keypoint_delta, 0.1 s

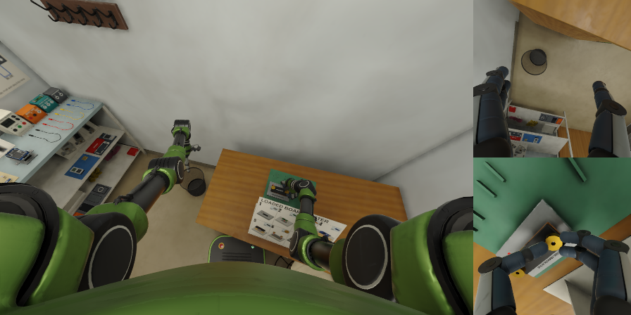R 330 1018 347, -1 100 0, 51 1 -86, 15, tips 0 -14 126, 12 19 131, -12 17 131. L -287 858 503, 0 100 0, -3 0 -100, 126, tips 0 75 145, 12 -74 147, -12 -74 147. Base. Camera 1062, 0 86 52, 100 0 0

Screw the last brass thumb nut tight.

R500501500498501507507501492t500495501i500505500m500505500 L500500500 B500500500
